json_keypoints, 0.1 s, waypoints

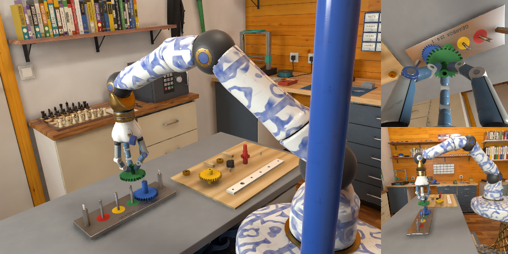R 517 290 138, -1 0 -100, 59 81 0, 12, tips 0 -14 146, 12 7 146, -12 8 146. Base. Camera -392 524 573, 85 -41 -33, -46 -89 -7
{"arm": {"points": [518.2, 289.5, 258.0, 508.0, 276.6, 138.0, 527.0, 302.8, 138.0], "thumb": [0.0, -14.2, 146.0], "index": [12.4, 6.9, 145.7], "middle": [-11.9, 7.7, 146.1]}, "base": [0.0, 0.0, 0.000]}

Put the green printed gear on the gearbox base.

{"arm": {"points": [516.2, 301.8, 248.1, 510.3, 294.5, 128.1, 521.9, 310.8, 128.2], "thumb": [1.0, -6.2, 142.7], "index": [2.3, 2.0, 140.6], "middle": [-0.9, 0.7, 140.1]}, "base": [0.4, -0.3, 0.000]}
